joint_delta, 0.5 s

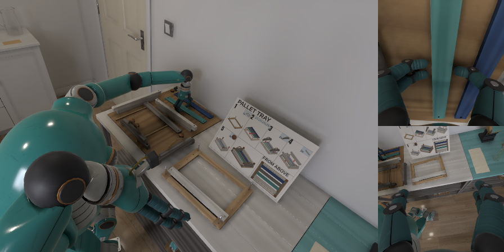R joints 117 134 -36 126 -44 87 -67, 282 -324 1258, 63 26 -73, 32 -95 -6, 126, tips 0 -75 146, 12 74 147, -12 74 147. L joints 76 64 -42 51 -105 90 30, 595 489 827, 1 0 -100, 86 50 0, 45, tips 0 32 130, 12 -31 130, -12 -31 130. Torso joints 424. Base. Camera 220 -587 1683, 28 70 -66, 95 -29 10

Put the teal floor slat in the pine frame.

R500500501500500501500500 L500501500501500500501489t500494500i500505501m500505501 B500500500
